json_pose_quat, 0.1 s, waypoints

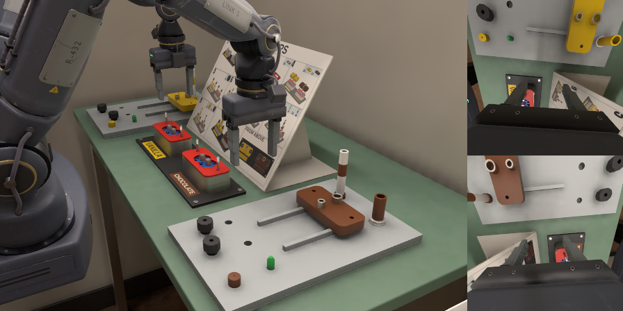R 472 -213 83, 0 0 -100, -100 0 0, 72. L 474 205 94, 0 0 -100, 100 1 0, 72. Base. Camera 83 -877 439, 42 80 -42, 88 -47 -1
{"right": {"position": [0.472, -0.213, 0.083], "rotation": [0.000, -0.707, 0.707, 0.000], "gripper": 0.072}, "left": {"position": [0.474, 0.205, 0.094], "rotation": [0.002, 0.704, 0.710, 0.001], "gripper": 0.072}, "base": [0.000, 0.000, 0.000]}

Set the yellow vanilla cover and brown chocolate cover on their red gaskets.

{"right": {"position": [0.505, -0.282, 0.081], "rotation": [-0.001, -0.707, 0.708, 0.002]}, "left": {"position": [0.509, 0.273, 0.091], "rotation": [0.001, 0.704, 0.710, 0.003]}, "base": [0.000, 0.001, 0.000]}
